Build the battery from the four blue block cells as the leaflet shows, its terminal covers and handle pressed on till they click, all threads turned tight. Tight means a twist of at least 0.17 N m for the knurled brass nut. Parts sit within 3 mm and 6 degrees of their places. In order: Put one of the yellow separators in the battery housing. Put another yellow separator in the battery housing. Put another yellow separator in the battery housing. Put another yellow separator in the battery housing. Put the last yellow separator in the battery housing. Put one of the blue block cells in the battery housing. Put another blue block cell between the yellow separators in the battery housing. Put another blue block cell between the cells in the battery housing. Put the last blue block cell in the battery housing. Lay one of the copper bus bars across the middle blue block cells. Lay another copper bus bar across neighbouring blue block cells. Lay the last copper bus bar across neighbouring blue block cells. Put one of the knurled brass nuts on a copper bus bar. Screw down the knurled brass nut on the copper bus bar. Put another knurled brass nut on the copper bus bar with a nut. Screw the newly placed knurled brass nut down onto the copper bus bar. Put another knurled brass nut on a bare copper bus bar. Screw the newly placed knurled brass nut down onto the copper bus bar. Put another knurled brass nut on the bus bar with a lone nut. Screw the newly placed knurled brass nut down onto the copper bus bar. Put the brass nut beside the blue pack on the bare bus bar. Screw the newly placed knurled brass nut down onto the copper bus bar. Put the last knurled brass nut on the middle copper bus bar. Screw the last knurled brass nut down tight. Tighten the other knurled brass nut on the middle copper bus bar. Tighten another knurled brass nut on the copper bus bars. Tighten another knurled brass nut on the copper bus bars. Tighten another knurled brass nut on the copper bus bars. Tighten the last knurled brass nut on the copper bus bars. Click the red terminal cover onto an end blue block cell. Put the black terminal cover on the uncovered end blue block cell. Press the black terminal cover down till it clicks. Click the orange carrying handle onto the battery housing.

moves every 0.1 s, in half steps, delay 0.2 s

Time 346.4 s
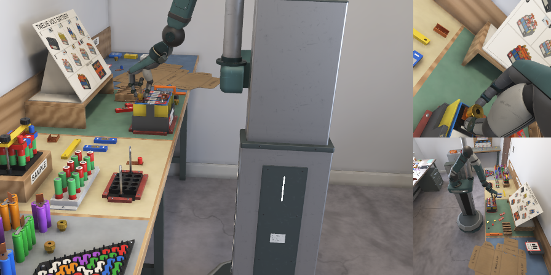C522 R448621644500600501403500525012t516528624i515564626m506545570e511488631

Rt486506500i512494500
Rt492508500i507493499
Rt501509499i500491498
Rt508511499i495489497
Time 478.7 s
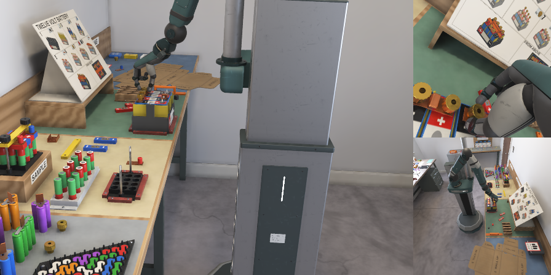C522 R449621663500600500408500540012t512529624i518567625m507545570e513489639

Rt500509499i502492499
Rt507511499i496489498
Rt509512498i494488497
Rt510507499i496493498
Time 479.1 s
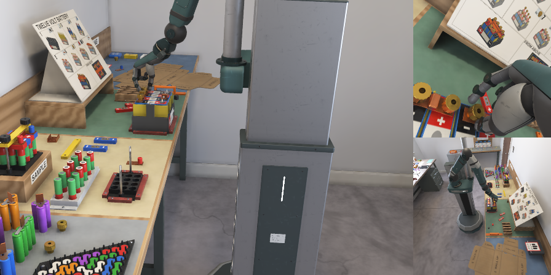C522 R449621663500600500408500540000t502537624i528559624m507545570e513489639

Ri496494498
Rt510507498i495494497
Rt511508498
Rt511509497i495493497
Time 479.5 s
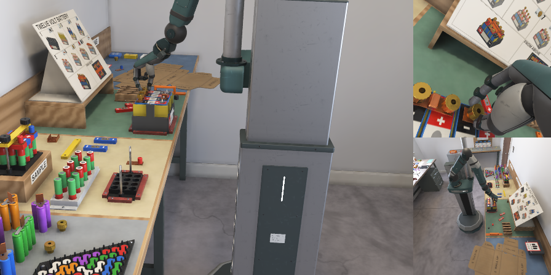C522 R449621663500600500409500540000t504537624i526558625m507545570e513489639

Rt511510497i495492497
Rt511511496i495491496
Rt510512496
Ri499489497
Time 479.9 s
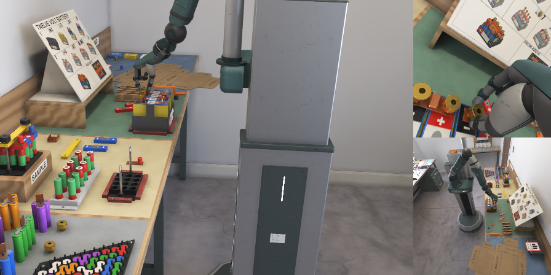C522 R449621663500600500408500540005t510533624i519562625m507545570e513489639

Rt504499499i498501500
Rt503496499i499504500
Rt501495500i499504500
Rt495497500i503503500
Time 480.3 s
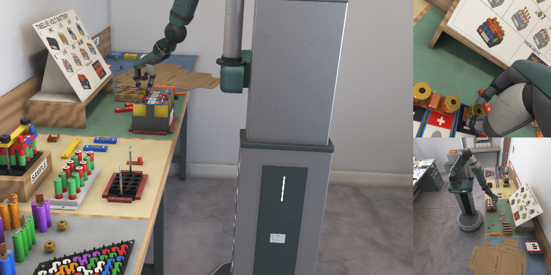C522 R449621663500600500408500540007t515532624i516564625m507545570e513489639

Rt489501500i509500500
Rt486505500i513495500
Rt488507500i511494500
Rt496508500i504492499
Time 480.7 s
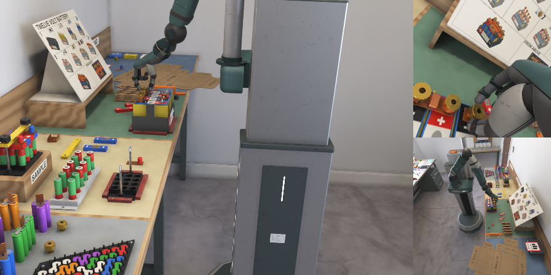C522 R449621663500600500408500540012t509529624i522567625m507545570e513489639

Rt504510499i498490498
Rt509512498i494488497
Rt510508499i495492498
Rt510507499
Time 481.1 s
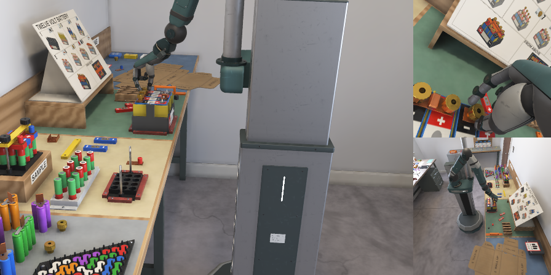C522 R449621663500600500408500540000t503537624i528558625m507545570e513489639

Ri496493497
Rt510508498i495493497
Rt511508497i495493496
Rt512509496i495492496
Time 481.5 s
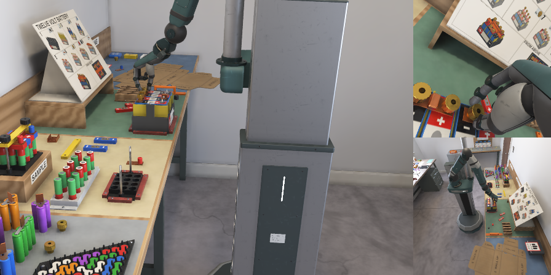C522 R449621663500600500409500540000t505536624i525559625m507545570e513489639

Rt512510496i495491496
Rt511511496i496490497
Rt509512496
Rt504500500i498501500
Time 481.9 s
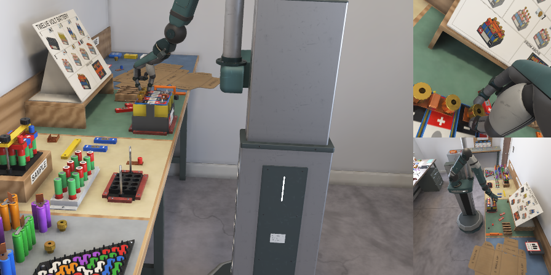C522 R449621663500600500408500540006t512533624i518563625m507545570e513489639

Rt503497500i499503500
Rt502496500i499504500
Rt498497500i501503500
Rt491499500i507501500
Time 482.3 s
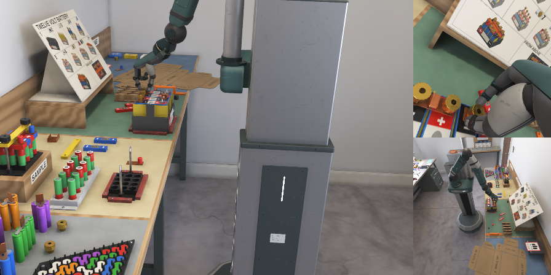C522 R449621663500600500408500540009t516531624i515565625m507545570e513489639

Rt486503500i512497500
Rt486506500i513494500
Rt492507499i507493499
Rt501509499i500491498
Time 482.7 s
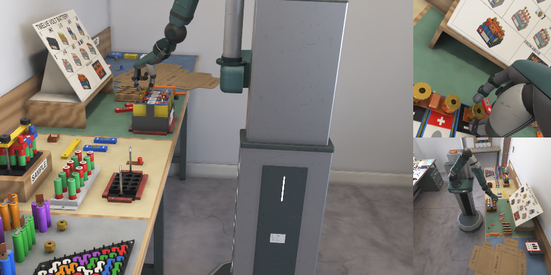C522 R449621663500600500408500540012t509529624i522567625m507545570e513489639

Rt508511498i495489497
Rt509512498i494489497
Rt510507499i496493498
Rt510507499i496493498
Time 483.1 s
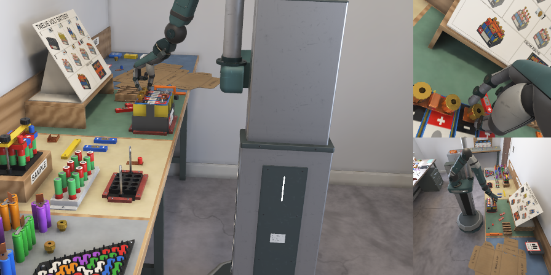C522 R449621663500600500409500540000t503537624i527558624m507545570e513489639

Rt510507498i495493497
Rt511508498i495493497
Rt512509497i495492497
Ri495491497
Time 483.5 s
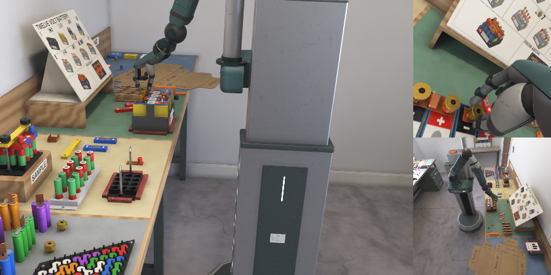C522 R449621663500600500408500540001t505536624i525559625m507545570e513489639

Rt511511496i495490496
Rt510512496i497489496
hold
Rt503499499i499502500
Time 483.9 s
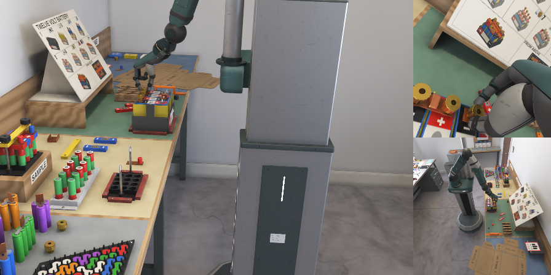C522 R449621663500600500408500540007t513532624i517563625m507545570e513489639

Rt501495500i499505500
Rt498496500
Rt493498500i504502500
Rt488501500i510499500
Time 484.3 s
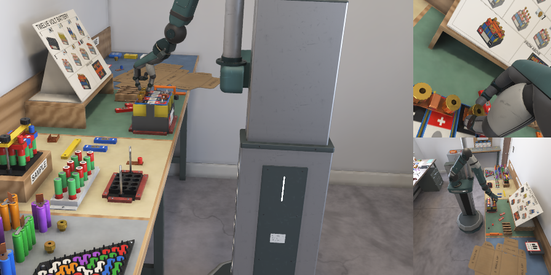C522 R449621663500600500408500540011t517530624i515566625m507545570e513489639

Rt486505500i513495500
Rt490507500i510493500
Rt497509499i503492499
Rt505511499i497490498
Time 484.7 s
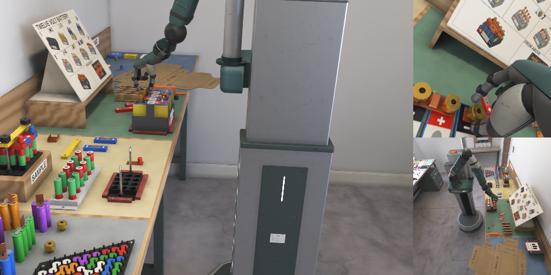C522 R449621663500600500408500540008t504531624i527565625m507545570e513489639

Rt509512498i494488497
Rt510508499i495492498
Rt510507499
Rt510508498i495493497
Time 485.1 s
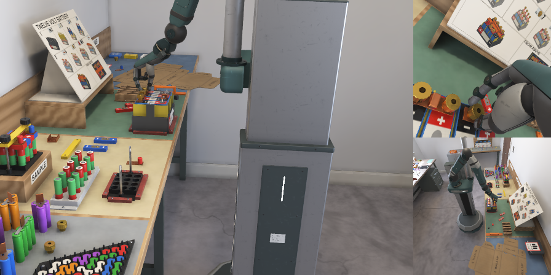C522 R449621663500600500409500540000t503537624i527557625m507545570e513489639

Rt510509497
Rt510509496i495493496
Rt510510496i495492496
Rt510511496i495491496
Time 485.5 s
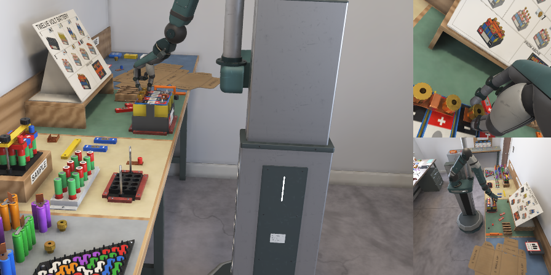C522 R449621663500600500408500540003t508534624i523560625m507545570e513489639

Rt508512496i496490497
Rt506513496
Rt501500500i498502500
Rt500496500i499504500
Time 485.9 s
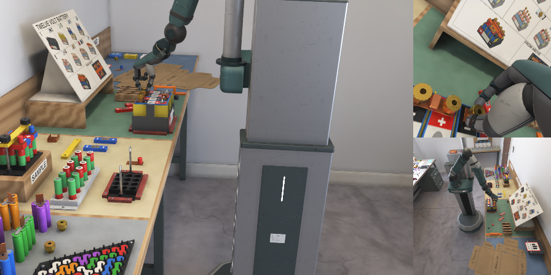C522 R449621663500600500408500540006t517533624i516563625m507545570e513489639

Rt499495500i499505500
Rt495497500i502503500
Rt489500500i508500500
Rt486504500i513496500
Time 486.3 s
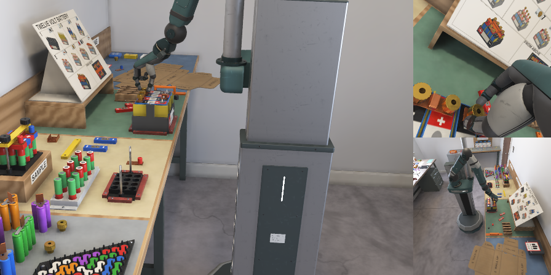C522 R449621663500600500408500540012t517529624i515567625m507545570e513489639

Rt487507500i512494500
Rt494508499i506493499
Rt503510499i499491498
Rt508511498i494489497
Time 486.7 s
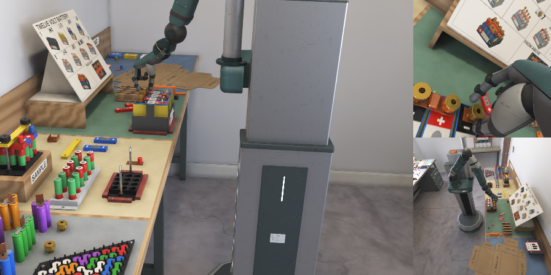C522 R449621663500600500409500540006t502533625i529563626m507545570e513489639

Rt511508499
hold
Rt510507499i496493498
Rt510508498i495493497
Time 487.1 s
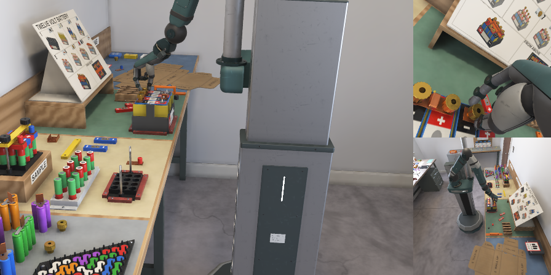C522 R449621663500600500408500540000t503538624i526558625m507545570e513489639

Rt511508497i495493497
Rt511509496i495492496
Rt511511496i495491496
Rt510512496i496490497
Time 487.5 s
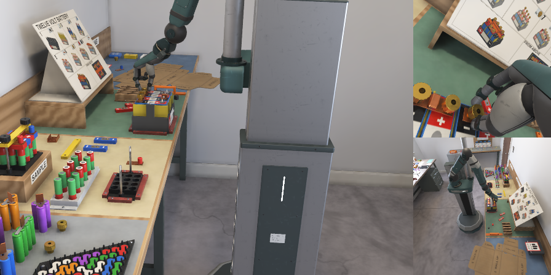C522 R449621663500600500408500540004t508534624i522561625m507545570e513489639

hold
Rt504500499i498501500
Rt503497500i499503500
Rt502496500i499505500
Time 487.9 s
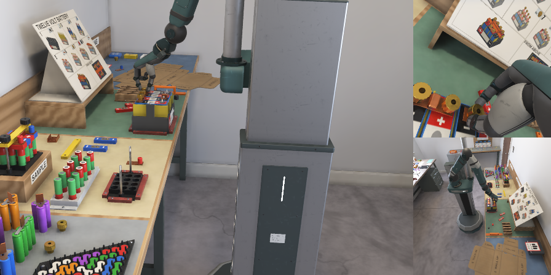C522 R449621663500600500408500540006t515533624i516563625m507545570e513489639

Rt499497500i500504500
Rt493498500i506501500
Rt487502500i511497500
Rt486506500i513494500
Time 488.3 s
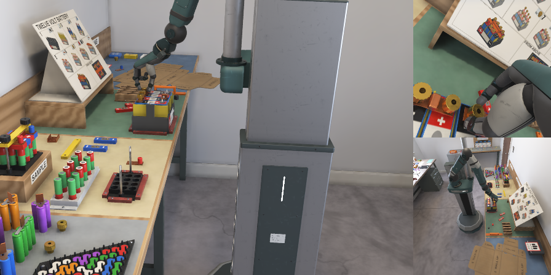C522 R449621663500600500408500540013t516529624i515568625m507545570e513489639

Rt491508499i508493499
Rt500509499i502492498
Rt507511499i496489498
Rt509511498i494489497
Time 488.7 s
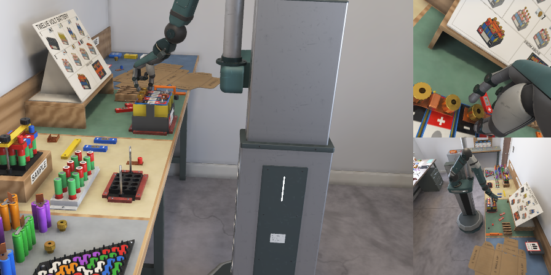C522 R449621663500600500408500540003t501535624i529561625m507545570e513489639

Rt510507499i496493498
Ri496493498
Rt511507498i496494497
Ri495493497
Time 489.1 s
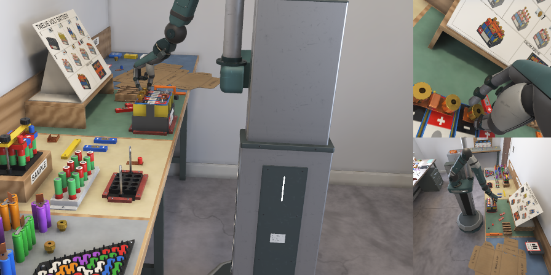C522 R449621663500600500409500540000t504537624i526558625m507545570e513489639

Rt511509497i494493496
Rt511510497
Rt511511496i495491496
Rt510512496i497490497
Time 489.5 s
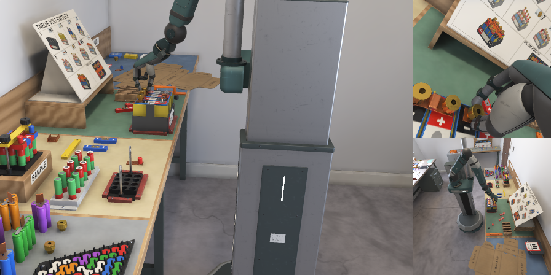C522 R449621663500600500408500540004t508534624i521561625m507545570e513489639

Rt509512496
Rt504499499i498501500
Rt503496500i499504500
Rt501495500i499504500
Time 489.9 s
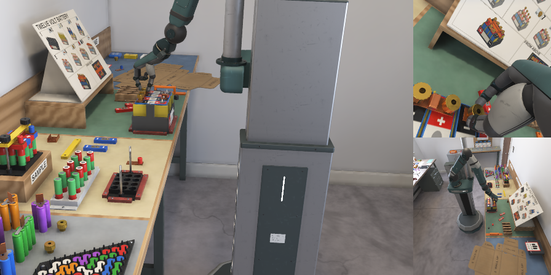C522 R449621663500600500408500540006t515533624i516564625m507545570e513489639

Rt496497500i504503500
Rt489500500i509499500
Rt485505500i513495500
Rt487507500i511494500
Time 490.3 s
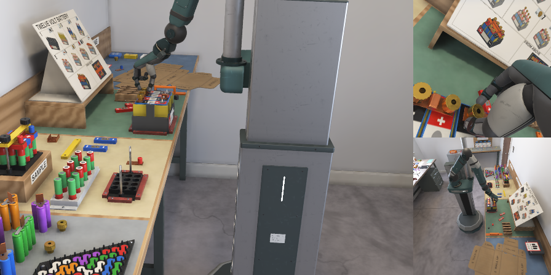C522 R449621663500600500408500540013t514528624i517568625m507545570e513489639

Rt496508499i505493499
Rt505510499i498490498
Rt509512498i494488497
Rt510508499i495492498
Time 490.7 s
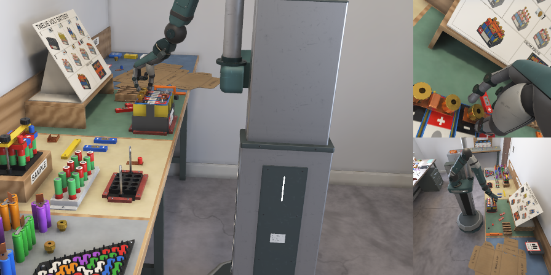C522 R449621663500600500408500540002t501536624i529560625m507545570e513489639

hold
Rt510507498i496493497
Rt510508498i495493497
Rt511508497i494493496
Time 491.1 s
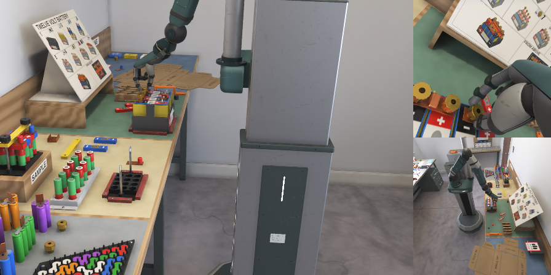C522 R449621663500600500409500540000t504537624i526558625m507545570e513489639

Rt512509497i494492497
Rt512510497i495491497
Rt511511497i496490497
Rt510512496
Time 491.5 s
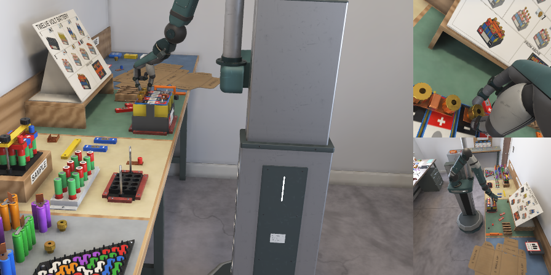C522 R449621663500600500408500540005t508534624i520562625m507545570e513489639

Rt506500500i498501500
Rt505497500i499504500
Rt503496500i499505500
Rt498497499i501503499
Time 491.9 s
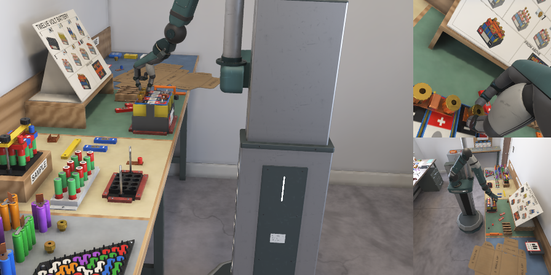C522 R449621663500600500408500540008t515532624i515564626m507545570e513489639

Rt492499499i507501499
Rt487503500i512497500
Rt487506500i513494500
Rt492507500i507493500
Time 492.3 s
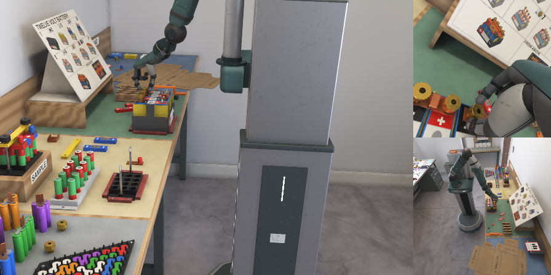C522 R449621663500600500408500540012t511529624i520567625m507545570e513489639

Rt501509499i500491499
Rt507511499i495489498
Rt509511498i494489497
Rt510507499i496493498
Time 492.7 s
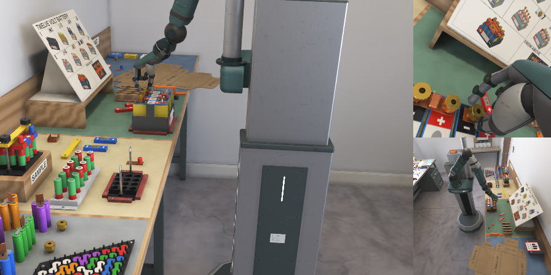C522 R449621663500600500408500540000t503537624i528558625m507545570e513489639

Ri496494498
Rt510507498i495494497
Rt511508498
Rt512508497i495493496
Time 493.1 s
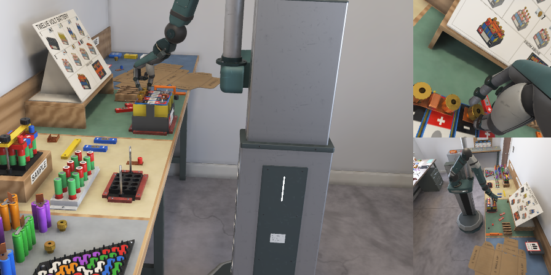C522 R449621663500600500408500540000t504537624i525558625m507545570e513489639

Rt513509497i495492497
R501500501500500500500t513510497i495491497
Rt513511497
hold
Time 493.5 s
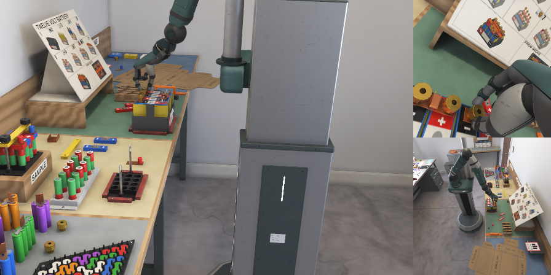C522 R449621663500600500408500540003t506534623i520561625m507545570e513489639

Rt508508498i500493498
Rt507500499i499500499
Rt507495500i498506500
hold
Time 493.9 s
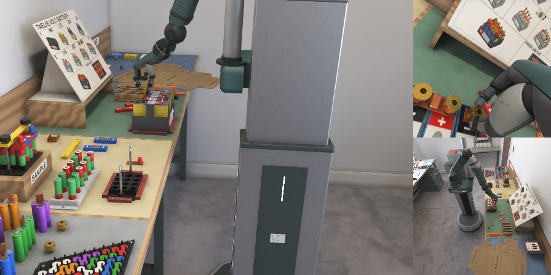C522 R449621663500600500408500540006t510533624i517563625m507545570e513489639

hold
Rt500499500
Rt499499500
Rt500499500
Rt499499500i500499500m500500502
Rm500499504
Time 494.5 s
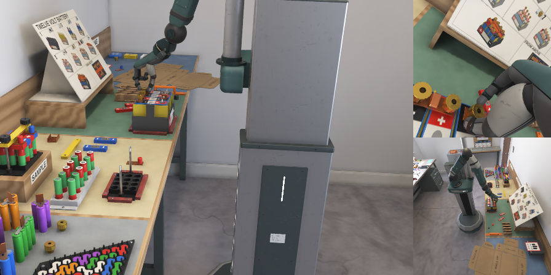C522 R449621663500600500408500540014t516528624i515568625m507545570e513489639

hold
R499490499t499497500i500501500
R497472500500498500500
R480460492501494499500
R450462478504486498500
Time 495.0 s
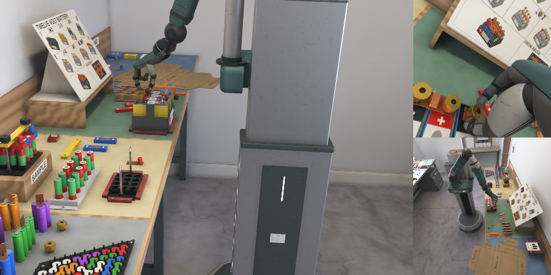C522 R449620663500600500408500540014t516527624i515568625m507544574e513489639

R418472465504478498500
R399484453507474498500
R390488442507472498500
R392488435508470500500
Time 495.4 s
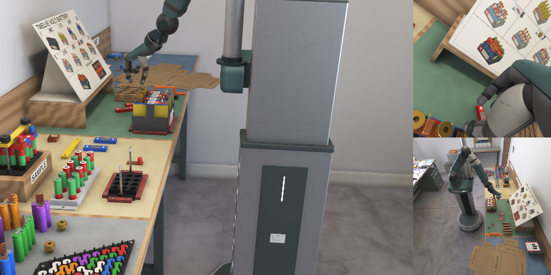C522 R440613660501600503405500532017t515525624i515569625m507544574e514487635

R394488429508472500500
R398488422507472501500
R404488419507474501500
R406488416507474501500
